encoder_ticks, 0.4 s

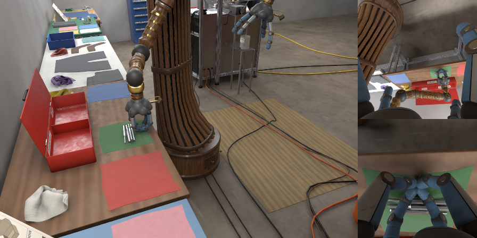R joints -55 -33 108 86 32 -96 33, 205 -816 866, 0 0 -100, 7 -100 0, 4, tips 0 -14 173, 11 -1 172, 0 10 172, -11 -1 172. L joints -1 84 -82 79 101 -89 -111, 561 -263 1241, -29 -18 -94, 94 -22 -25, 195, tips 0 110 179, 146 0 157, 0 -110 179, -146 0 157. Torso joints 531. Base. Camera 984 -1693 1599, -46 73 -51, 86 51 -3
1423,1672,3279,3026,2409,954,2429,4,0,-14,173,11,-1,172,0,10,172,-11,-1,172,2034,2999,1117,2951,3192,1038,787,195,0,110,179,146,0,157,0,-110,179,-146,0,157,531,0,0,2048

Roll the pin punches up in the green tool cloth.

1424,1672,3280,3025,2410,955,2427,0,0,-10,171,3,0,168,0,2,168,-3,0,168,2034,2999,1117,2951,3192,1038,787,195,0,110,179,146,0,158,0,-110,179,-146,0,157,531,0,0,2048
